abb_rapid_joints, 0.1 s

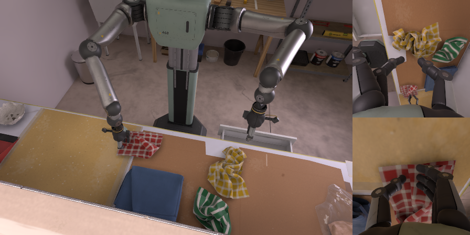R joints 85 22 -128 71 -51 7 -45, 581 -209 875, 0 -1 -100, -99 -14 1, 22, tips 0 -20 145, 23 19 147, 0 19 147, -23 18 147. L joints 121 67 -129 102 -69 4 -62, 530 442 1111, 17 0 -99, 98 -8 17, 28, tips 0 24 145, 23 -101 130, 0 -22 147, -23 -102 129. Torso joints 895. Base. Camera 1156 227 1979, -59 -13 -79, -22 98 1
T_ROB_R: MoveAbsJ [84.7,22.1,-127.7,70.9,-50.8,7.2,-44.7], vmax, fine, tool0;
T_ROB_R: g_MoveTo 21.5;
T_ROB_R: Set_thumb [0.0,-20.5,144.8];
T_ROB_R: Set_index [23.0,19.1,146.7];
T_ROB_R: Set_middle [0.0,18.8,146.5];
T_ROB_R: Set_ring [-23.0,18.1,146.7];
T_ROB_L: MoveAbsJ [120.5,67.1,-128.8,101.8,-69.2,3.8,-62.0], vmax, fine, tool0;
T_ROB_L: g_MoveTo 28.2;
T_ROB_L: Set_thumb [0.0,23.6,144.9];
T_ROB_L: Set_index [23.0,-101.4,130.4];
T_ROB_L: Set_middle [0.0,-22.3,146.5];
T_ROB_L: Set_ring [-23.0,-102.4,129.0];
Set_torso [894.8];
Set_base [0.0,0.0,0.0];

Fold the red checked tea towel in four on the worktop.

T_ROB_R: MoveAbsJ [84.5,22.1,-127.7,70.8,-50.6,7.1,-44.8], vmax, fine, tool0;
T_ROB_R: g_MoveTo 12.4;
T_ROB_R: Set_thumb [0.0,-15.5,144.8];
T_ROB_R: Set_index [23.0,15.0,146.8];
T_ROB_R: Set_middle [0.0,13.8,146.5];
T_ROB_R: Set_ring [-23.0,13.1,146.7];
T_ROB_L: MoveAbsJ [120.5,67.1,-128.8,101.7,-69.2,3.8,-62.0], vmax, fine, tool0;
T_ROB_L: Set_thumb [0.0,24.3,145.3];
T_ROB_L: Set_index [23.0,-102.4,129.6];
T_ROB_L: Set_middle [0.0,-22.5,147.1];
T_ROB_L: Set_ring [-23.0,-101.9,129.7];
Set_base [-0.1,0.0,0.0];
